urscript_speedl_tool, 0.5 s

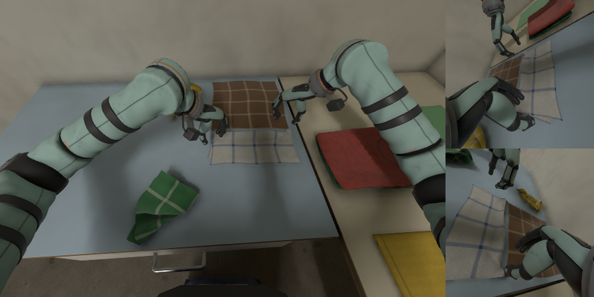R 181 377 372, 4 100 -7, -83 7 55, 35, tips 13 16 104, 18 63 105, 3 64 105. L -26 375 302, -4 100 -7, -76 -8 -65, 35, tips 13 -15 105, 18 -63 105, 3 -63 106. Base. Head 0 38. Camera 567, 0 82 58, 100 0 0

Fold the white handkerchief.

speedl(in_tool([0.010, 0.008, -0.006, -0.09, -0.07, -0.62]), a=5) # right
rq_move(131) # right
set_thumb([0.000, -0.002, 0.000]) # right
set_index([0.000, 0.002, 0.000]) # right
set_middle([0.000, 0.002, 0.000]) # right
speedl(in_tool([0.035, 0.038, 0.000, 0.10, -0.07, 0.62]), a=5) # left
rq_move(133) # left
set_thumb([0.000, 0.002, 0.000]) # left
set_index([0.000, -0.002, 0.000]) # left
set_middle([0.000, -0.002, 0.000]) # left
set_base([0.000, 0.000, 0.000])
set_head([0.00, 0.00])
